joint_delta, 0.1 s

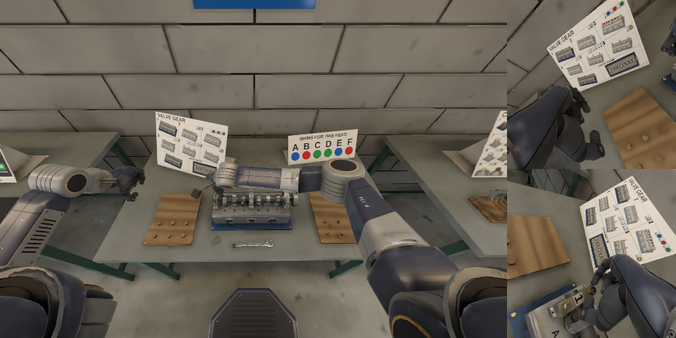R joints -3 71 -95 70 45 -52 51, 508 155 146, 0 0 -100, 80 60 0, 10, tips 18 29 106, 18 64 108, 7 44 65, -10 43 57, -22 41 52. L joints 93 63 -81 106 60 -68 10, 447 403 242, 0 0 -100, -100 -1 0, 20, tips 17 -22 106, 17 -72 108, 6 -43 74, -10 -40 66, -22 -39 60. Torso joints 683. Base. Head 0 49. Camera 112 2 742, 66 0 -75, 0 -100 0

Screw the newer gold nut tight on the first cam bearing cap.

R505503501500519511467499t500501500i500501500m499500506r500498505l501498505 L500500500500500500500501t500500500i500499500m500500500r500500500l500500500 B500500500
